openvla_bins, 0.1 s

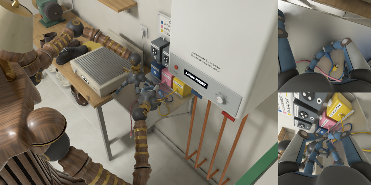R 103 -10 1592, 35 -46 82, -34 75 57, 36, tips 0 -28 179, 28 0 179, 0 28 179, -28 0 179. L -14 -9 1812, 4 71 70, -14 -69 71, 7, tips 0 14 160, 141 0 161, 1 -12 159, -142 0 161. Base. Camera 2115, -4 -71 -70

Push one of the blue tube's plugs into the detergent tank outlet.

128 128 128 128 128 128 47 128 128 128 128 128 128 128 128 128 128 128 128 128 128 128 128 128 128 0 128 129 129 125 128 130 128 126 131 130 128 130 128 128 128
